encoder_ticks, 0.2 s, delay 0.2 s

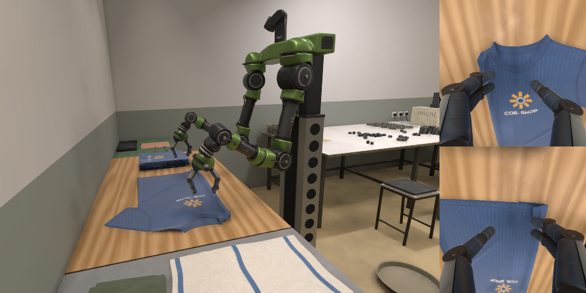R joints 11 8 115 13 -85 163, 542 -285 913, 0 0 -100, -99 -16 0, 60, tips 0 -39 146, 12 38 147, -12 38 147. L joints 15 8 114 15 -85 160, 540 311 912, 0 0 -100, 99 -15 0, 60, tips 0 39 145, 12 -38 147, -12 -38 146. Torso joints 608. Base. Camera 747 1244 1308, -28 -93 -22, -96 29 -2
2173,2137,3358,2196,1084,3903,60,0,-39,146,12,38,147,-12,38,147,2213,2143,3349,2214,1078,3874,60,0,39,145,12,-38,147,-12,-38,146,608,0,0,2048

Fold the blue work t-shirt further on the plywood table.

2170,2149,3340,2195,1093,3904,61,0,-40,146,12,38,147,-12,38,147,2210,2156,3331,2213,1086,3874,60,0,39,145,12,-38,147,-12,-38,146,608,0,0,2048
